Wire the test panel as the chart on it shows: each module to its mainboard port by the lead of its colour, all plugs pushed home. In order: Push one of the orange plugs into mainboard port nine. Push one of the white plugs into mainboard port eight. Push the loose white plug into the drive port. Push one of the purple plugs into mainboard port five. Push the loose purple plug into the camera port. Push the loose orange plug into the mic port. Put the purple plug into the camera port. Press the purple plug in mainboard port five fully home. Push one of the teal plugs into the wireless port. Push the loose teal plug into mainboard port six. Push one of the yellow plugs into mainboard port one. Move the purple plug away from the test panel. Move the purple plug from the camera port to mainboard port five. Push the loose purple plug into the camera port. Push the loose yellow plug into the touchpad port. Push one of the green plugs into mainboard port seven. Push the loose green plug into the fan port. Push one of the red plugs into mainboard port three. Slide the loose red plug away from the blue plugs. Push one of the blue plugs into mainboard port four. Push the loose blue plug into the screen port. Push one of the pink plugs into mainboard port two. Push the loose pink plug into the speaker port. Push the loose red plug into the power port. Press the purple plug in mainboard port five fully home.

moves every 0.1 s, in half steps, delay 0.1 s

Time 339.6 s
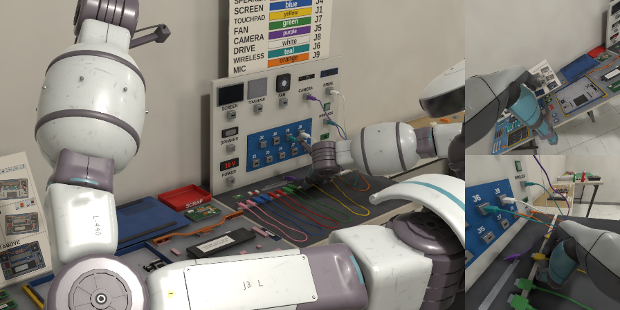C522 R566719731462582542574500567005t524539633i527575635m509554583e666643646 L439600524501600499563499422119t521514652i530370654m506370654e462615414

R492504502495512503500
hold
hold
hold
R500500500502506499500e491496501
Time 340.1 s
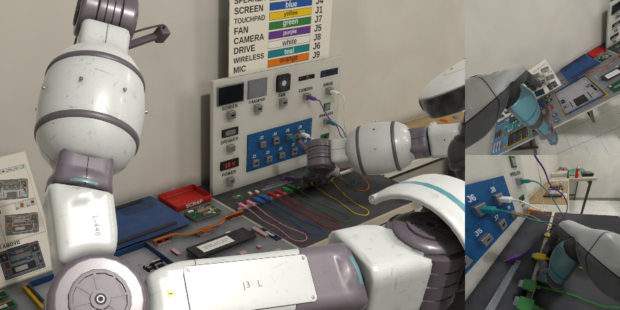C522 R565720731463583542579504561006t524539633i527576635m509554583e663644647 L439600524501600499563499422119t521514652i530370654m506370654e462615414

R497500499504510500500t500502500i500499500m500500510e480498502
R495500499504508500500t500506500i500495500
hold
Rt500501499i500499499
R501502502t501505497i501495496m500500498
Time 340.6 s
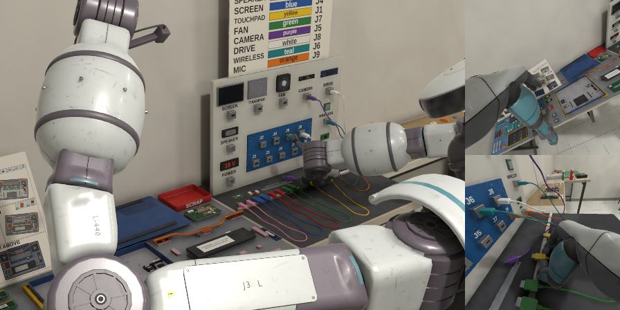C522 R564720731466582546582502557003t524541634i526575636m509554592e661644647 L439600524501600499563499422119t521514652i530370654m506370654e462615414

Rt502510495i502490494m500499496
Rt502511495i502489495
Rt502511495i502489495m500500496
Rm500500496
Rm500500496
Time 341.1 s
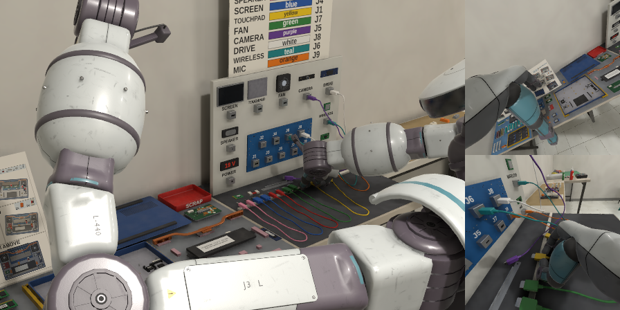C522 R564720731466582546582502557001t524542632i527574635m509554587e660644647 L439600524501600499563499422119t521514652i530370654m506370654e462615414

Rm500500496
hold
Rm500500496
hold
hold
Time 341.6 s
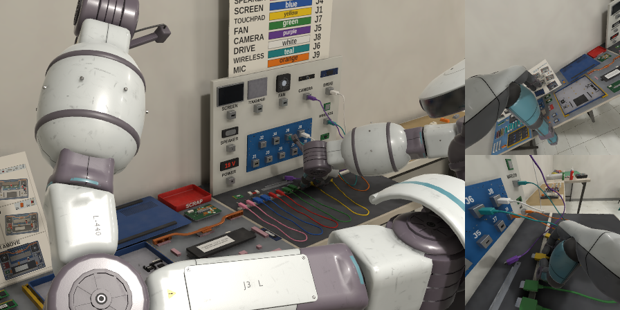C522 R564720731466582546582502557001t524542632i527574635m509554581e660644647 L439600525501600499563499422119t521514652i530370654m506370654e462615414

R500498500t502511496m500502498
R500496500
R502492499
R502486496
R500472488
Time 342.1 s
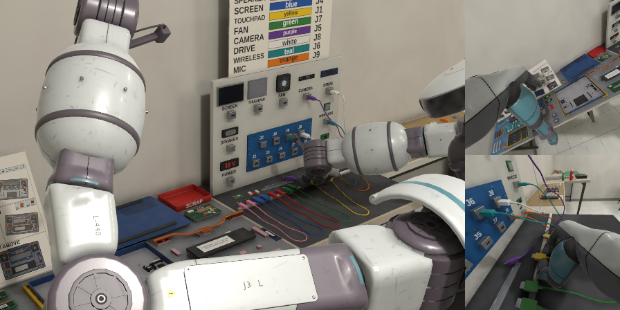C522 R565718731466582546582502557002t524543632i527574635m509556579e661643647 L439600525501600499563499422119t521514652i530370654m506370654e462615414

R498458478
R494448466499500498500e513474502
R486442457e507470503
R469442449e495474503
R453452442e479482504
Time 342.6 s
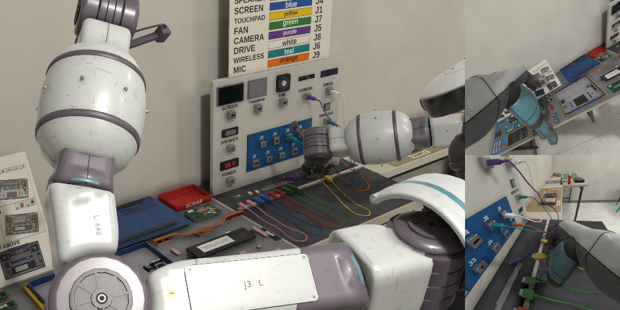C522 R563706723466582546582502557002t524543632i527574635m509556579e664638647 L440600524501600499563499422119t521514652i530370654m506370654e462615414

R429466449e451490504
R413486464e427500502
R406504492499498498500e413508499
R411516519e408510495
R424520537e413512492
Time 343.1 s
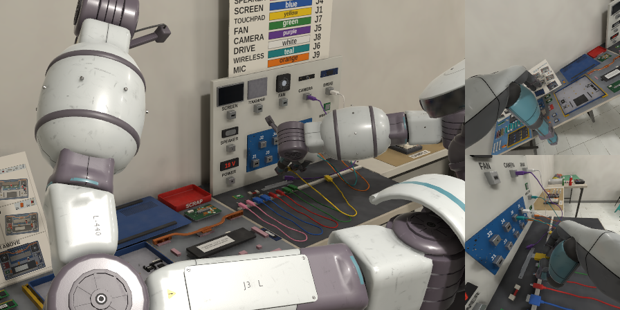C522 R542701714466582545581502558002t524543632i527574635m509556579e649637648 L439600524501600499563499423119t521514652i530370654m506370654e462615414

R438518545e424512490
R454514544e435512490
R466508540e452508490
R481504523e475504494
R495502508
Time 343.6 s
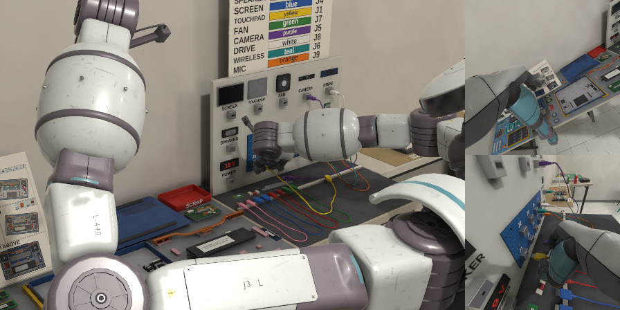C522 R527704725466583545581502558002t524543632i527574635m509556579e628640645 L439600525501600499563499423119t521514652i530370654m506370654e462615414

hold
hold
R495498503501504502500
R490496506503508501500
R489496509
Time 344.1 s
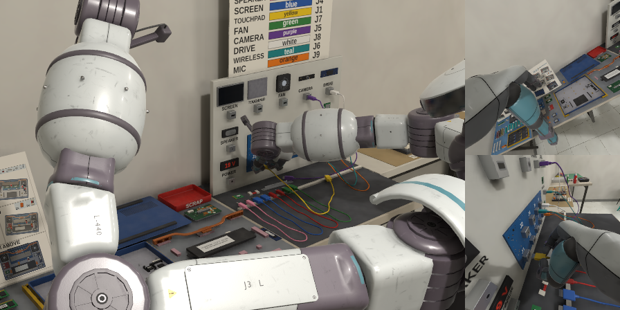C522 R527704726467582547583502556002t524543632i527574635m509556579e626640644 L440600525501600499563499422119t521514652i530370654m506370654e462615414

R494498509
R497500507
R498500504500500500500
R500502504
hold
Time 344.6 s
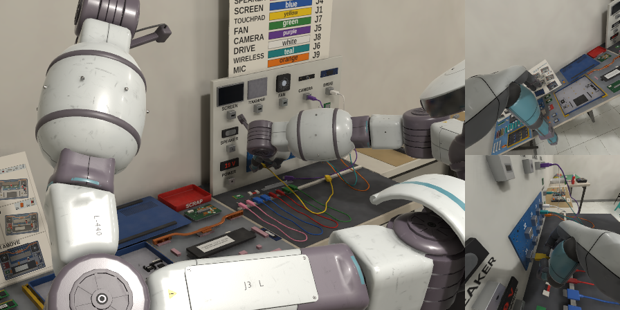C522 R526704727467582548583501555002t523543632i527574635m509556579e624640644 L440600524501600499563499422119t521514652i530370654m506370654e462615414

R500504504
hold
R499504503
R500504504
R500506504
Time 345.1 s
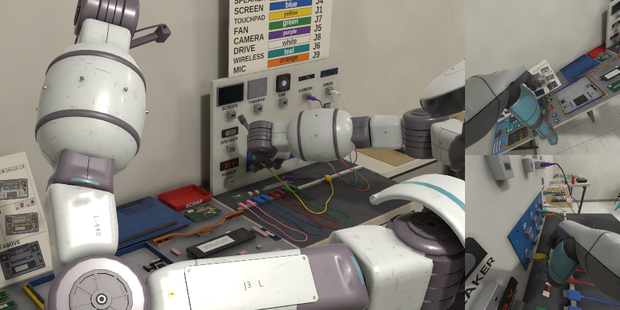C522 R526704728467582548583501555002t523543632i527574635m509556579e624641644 L440600524501600499563499422119t521514652i530370654m506370654e462615414

R499504503
R499500503
hold
R496498500
R493500500
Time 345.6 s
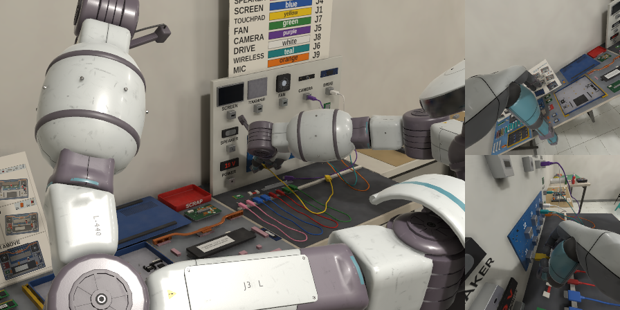C522 R526704728467582548583501555002t523543632i527574635m509556579e624641644 L440600524501600499563499422119t521514652i530370654m506370654e462615414

R494500501
R496500505
hold
hold
hold
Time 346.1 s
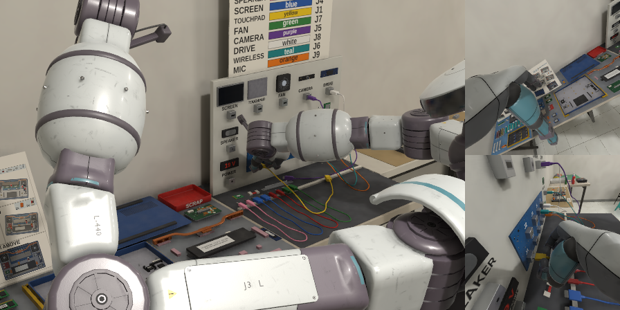C522 R526704728468582548583501555002t523543632i527574635m509556579e623641644 L440600524501600499563499422119t521514652i530370654m506370654e462615414

R497502502503502501500t504516493i504484491
R495502503504504502500t504517492i504482490
R494502506500504507500t504518492i502481489
R495500508493502511500
R492504507498500513500
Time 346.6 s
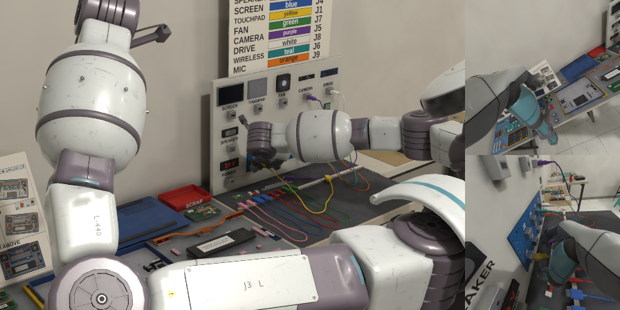C522 R525704729465580548585506553000t522544632i534573635m509556579e624642644 L440600524501600499563499422119t521514652i530370654m506370654e462615414

R492506507507500508500t506517492i497481489e503500501
R492506507511500498500
R494504506513500490500
R494506506512500486500
R494504506508500483500
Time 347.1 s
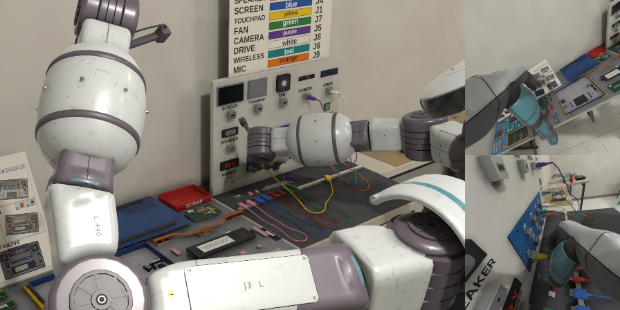C522 R525705729466576555585499553002t521543632i527574636m509556579e622642643 L440600524501600499563499422119t521514652i530370654m506370654e462615414

R495498508496500481500t508518492i504481489
R494496509485502483500
R493496511482502494500
R495500510485500507500
R495502510488500514500
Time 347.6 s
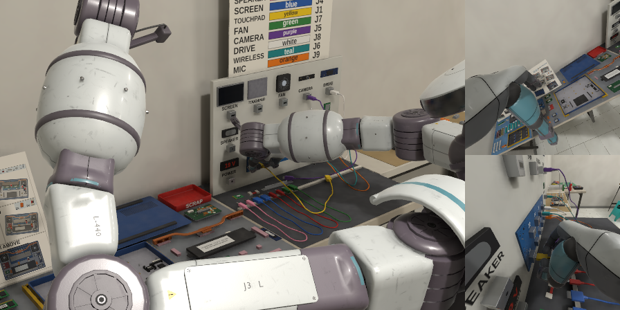C522 R525704729472583548585498553002t523543632i527574635m509556579e618641642 L440600524501600499563499422119t521514652i530370654m506370654e462615414

R495502510489500513500e507494503
R495504510501500506500
R494504509513500499500
R494506506512500497500
hold
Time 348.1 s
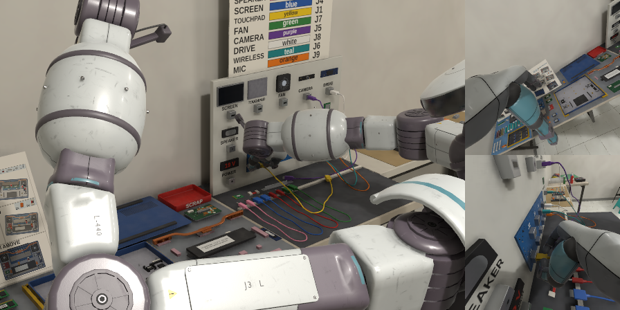C522 R524704730468581550585501553002t523543632i527574635m509556579e620641642 L440600524501600499563499422119t521514652i530370654m506370654e462615414

hold
R499500505t505514494i503485492
R499498503t502505499i501495498
R501498502t500499500i499500500
R502498499i499501500
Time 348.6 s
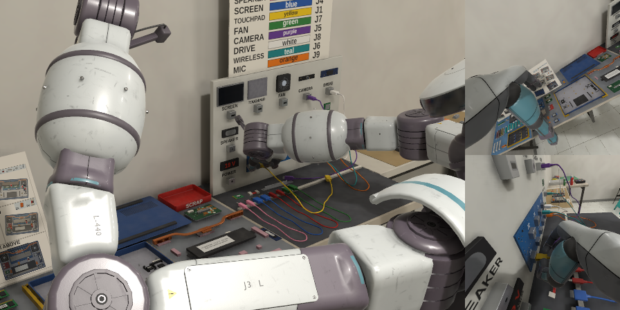C522 R524704730468580551585500553003t523542633i527575636m509556579e620641643 L439600524501600499563499423119t521514652i530370654m506370654e462615414

R506496494i500501500
R512492486i500499500
R521482473t500499499i500501499
R531474470e548482513
R538482486500492500500t500495500i499505500m500499505e556482515
